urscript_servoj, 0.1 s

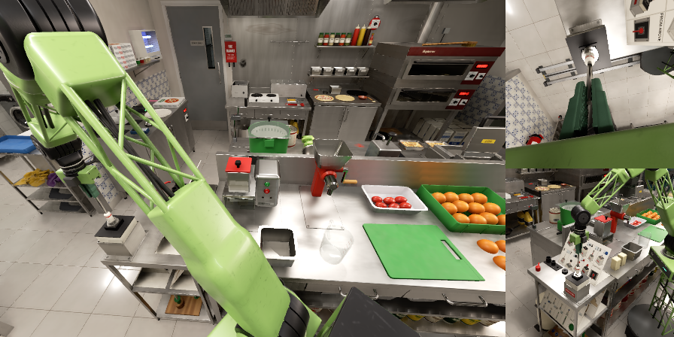R joints -13 33 102 0 45 62, 815 171 335, 0 1 -100, -76 -64 0, 8. Torso joints 816. Camera 0 131 871, 55 -58 -60, -73 -69 0
servoj([-0.2218, 0.5768, 1.7792, 0.0067, 0.7833, 1.0872])
rq_move(234)
set_torso([0.816])

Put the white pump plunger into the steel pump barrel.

servoj([-0.2216, 0.5792, 1.7814, 0.0070, 0.7788, 1.0870])
rq_move(254)
